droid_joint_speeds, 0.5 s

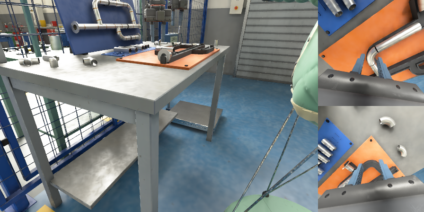R joints 102 58 -95 98 -84 94 59, 799 -395 943, 0 0 -100, -33 -94 0, 45. L joints 107 18 -106 102 104 -76 45, 708 -100 876, 0 0 -100, -56 -83 0, 36. Torso joints 504. Camera 182 568 943, 55 -72 -43, -79 -61 1

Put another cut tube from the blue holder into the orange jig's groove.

[0.00, 0.00, 0.00, 0.00, 0.00, 0.00, 0.00, 0.59, 0.01, -0.20, -0.01, -0.52, 0.14, -0.07, 0.30, 0.70, -0.001]
